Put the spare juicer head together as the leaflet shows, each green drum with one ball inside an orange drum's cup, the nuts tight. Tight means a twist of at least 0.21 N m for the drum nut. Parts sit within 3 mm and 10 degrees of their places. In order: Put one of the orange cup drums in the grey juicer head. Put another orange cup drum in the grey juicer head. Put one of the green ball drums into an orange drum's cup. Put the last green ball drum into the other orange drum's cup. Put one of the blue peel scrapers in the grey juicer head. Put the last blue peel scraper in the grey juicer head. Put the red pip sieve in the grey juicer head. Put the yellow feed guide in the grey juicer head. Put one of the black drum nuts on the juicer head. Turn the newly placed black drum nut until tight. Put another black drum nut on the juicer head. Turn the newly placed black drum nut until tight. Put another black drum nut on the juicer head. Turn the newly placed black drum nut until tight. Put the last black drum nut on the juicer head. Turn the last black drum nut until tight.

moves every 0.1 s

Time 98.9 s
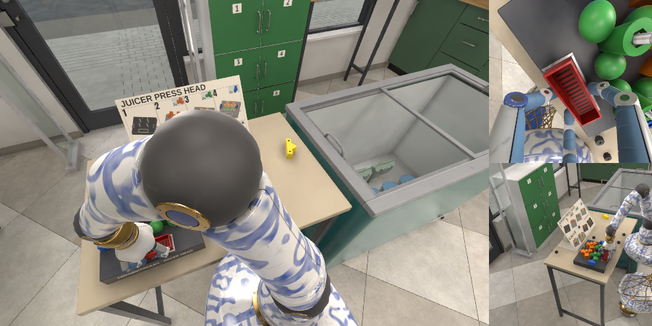C551 R437656299502600509560492579045t500472645i533517647m477511645e491536279 E479551

R500502501i489492497m505503499
R500503501t499500500
Ri489493497
R500503501
Rt499502500i487491496m507501498
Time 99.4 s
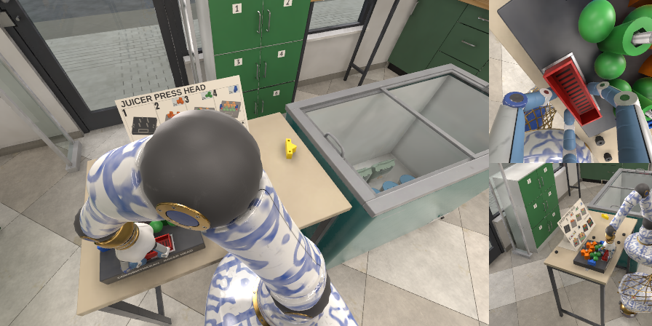C551 R436656299502600509560492579045t500472644i533517647m477511645e491536279 E479551

Rt499503500i485490495m509500497
Rt499504500i484490495m510500497
Rm509500497
Ri485490495
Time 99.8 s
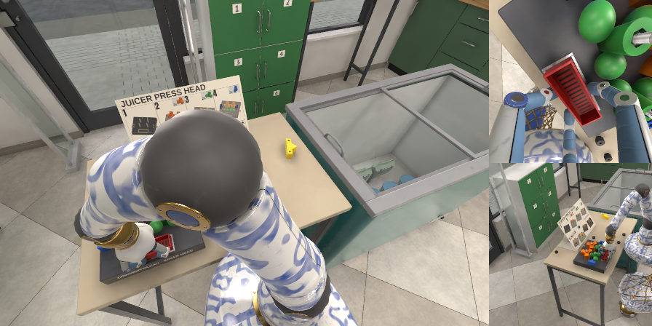C551 R436656299501600509560492579044t500472645i533517647m477511644e491536279 E479551

Rt499502500m508501498
Rt499501500i487491496m506502498
R500501501t499500500i488492496m505503499
R500499501
R500496501
R500492501t499502500i487492496m507502498
R500492500t499504499i486491496m508501498
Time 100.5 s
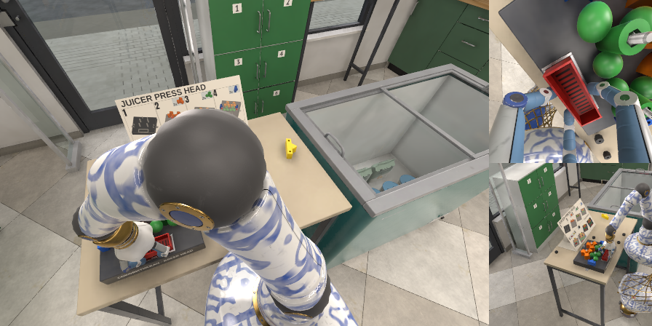C551 R437655299502600509561492579045t500471645i533517647m477511644e493536279 E479551

R500494500
Ri486492496m507502498
Rt499503499i487493496m506502499
Rt499502499m505503499
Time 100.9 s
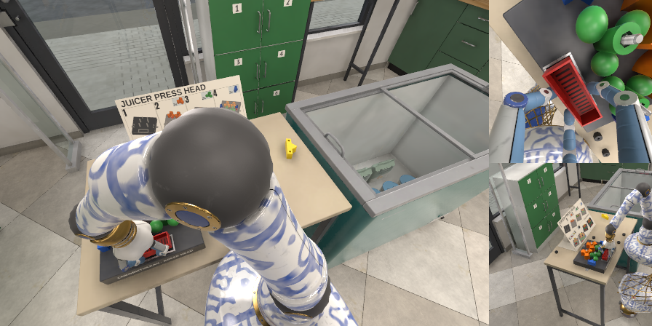C551 R437653299502600509560491579045t500471645i533517647m477510644e493535278 E479551

hold
Ri488493497
Ri487493496
R500499500500501500500t499504499i485492496m507501498
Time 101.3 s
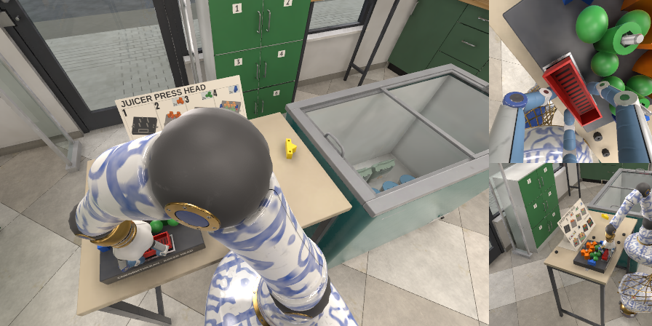C551 R437653299502600509560491579045t500471645i533517647m477511644e493535278 E479551

Ri485492495m508501498
R500500500500500500500
Rt499504499
R501502499500501500500t499503499i486492496m507501498
R501503499t499503499
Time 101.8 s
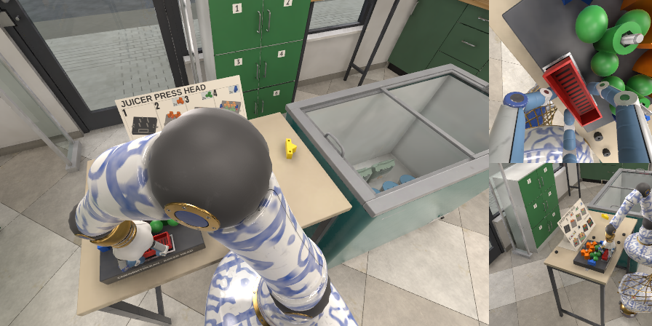C551 R437653299502600509561491579045t500471645i533517647m477511644e493535278 E479551

R501504499500501500500m506502498
R501503500i487493496
R501503501t499502500m506502499
R501503501
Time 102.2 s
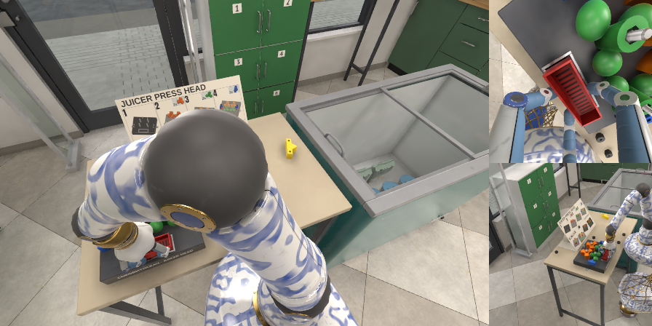C551 R437655299502600509562491578045t500471645i533517647m477511644e492536279 E479551

R500502501t499504499i485492495m507501498
R499500501
R498500500t499503499i487493496m506502499
Rt499502499m505502499
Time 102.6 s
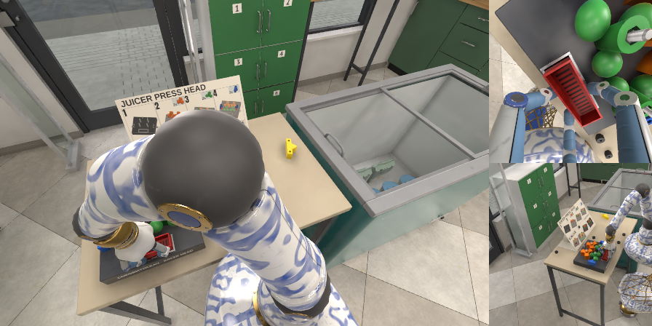C551 R437655299503600509562491578045t500471645i533517647m477510644e492536279 E479551

R499500499t499502499
R500500498t499502499i488493497
R501499498
R502499499t499503499i486492496m506501498
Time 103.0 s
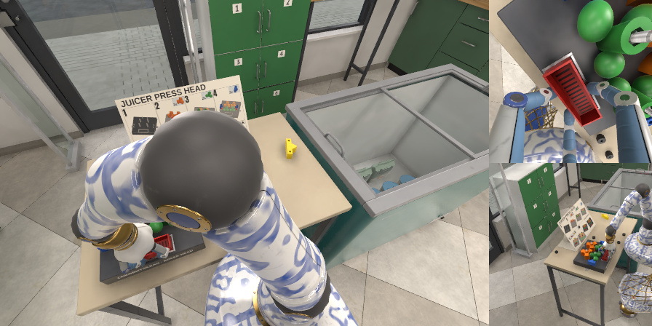C551 R437656298502600509562491578045t500471645i533517647m477511644e492536278 E479551

Rt499504499m507501498
R502500501t499504499
Rt499504499
R500500501t499503499
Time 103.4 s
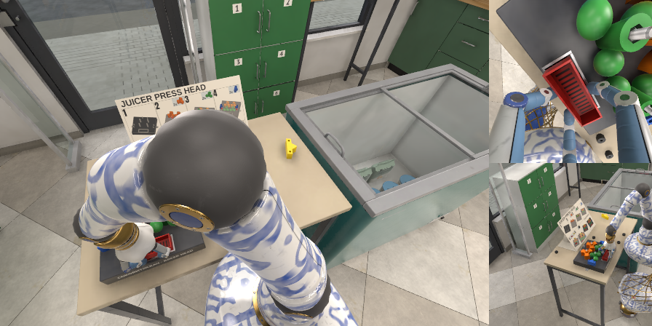C551 R437656299502600509562491578045t500471645i533517647m477510644e492536279 E479551

R500501501t499503499m506501499
R499502500i487493496
R499503500t499502499m505502499
R500503500
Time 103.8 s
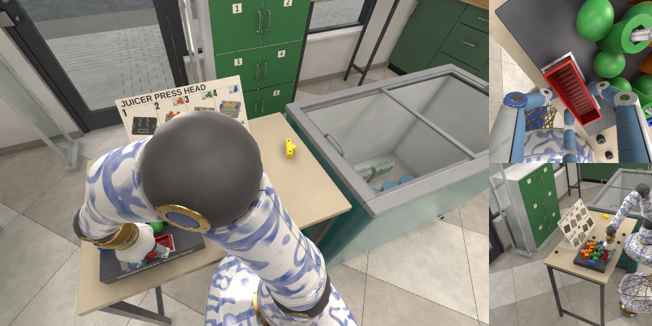C551 R437656299502600509562491578044t500472645i533517647m477511644e491536279 E479551

R500503500
Rt499503500i484491495m508500498
Rt499505499i481489493m511498496
Rt499506499i480488493m512497496
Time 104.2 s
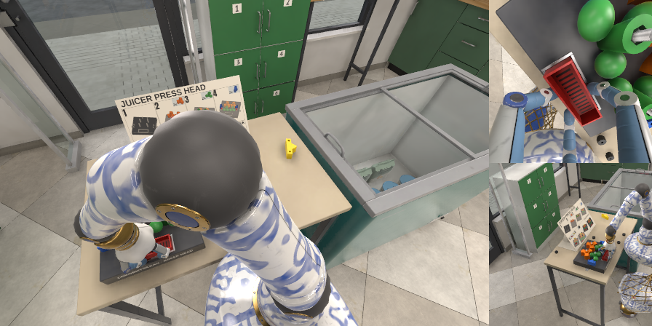C551 R437656299502600509562492578044t500473644i532518647m477511644e491536279 E479551

Rt499505499i481488493m511498496
Ri482489494m510499497
Rt499503500i483490495m508501498
Rt499502500i484490495m507502498
Rt499501500i485491495
R501502501t499501500i486491495m506502498
R500501501i487491496m505503499
R500501501t499501500i486491495m506502498
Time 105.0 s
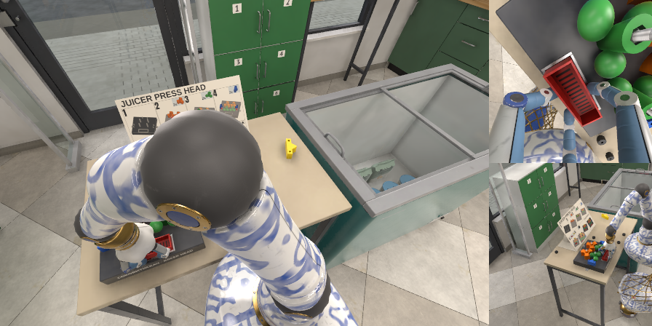C551 R437656299502600509562492578044t500472644i533517647m478510644e491536279 E479551

R500502501t499502500i484490495m507502498
Rt499503500
R500503501m508501498
hold
Rt499502500
Rt499502500i485491495m507502499
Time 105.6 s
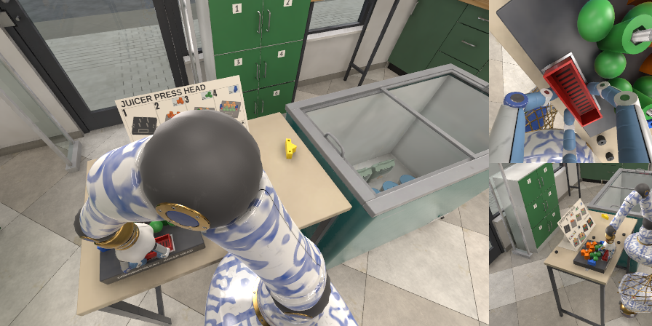C551 R437656299502600509562492578043t500473644i533517647m478510644e491536279 E479551

Rt499501500m506503499
Rt499501500i486491495
hold
hold
